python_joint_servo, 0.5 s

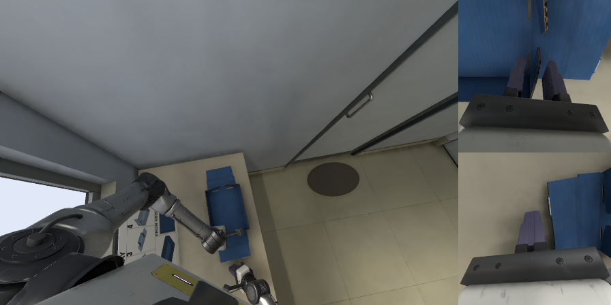R joints -25 27 -53 83 44 -20 67, 17 -84 28, 3 60 -80, 75 51 41, 0. L joints 25 18 -113 91 7 -57 -133, 132 14 64, 10 -19 -98, -89 -45 0, 29. Torso joints 634. Base. Head 23 69. Camera 212 22 997, 33 14 -93, 39 -92 0
right.servo_j([-0.435, 0.466, -0.918, 1.440, 0.762, -0.345, 1.165])
right.gripper.move(0.000)
left.servo_j([0.429, 0.320, -1.971, 1.584, 0.127, -0.988, -2.323])
left.gripper.move(0.029)
torso.move(0.634)
base.move(0.000, 0.000, 0.000)
head.move(0.405, 1.201)

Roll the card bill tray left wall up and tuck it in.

right.servo_j([-0.439, 0.461, -0.907, 1.443, 0.746, -0.368, 1.175])
left.servo_j([0.502, 0.474, -1.883, 1.638, 0.082, -0.840, -2.235])
left.gripper.move(0.060)
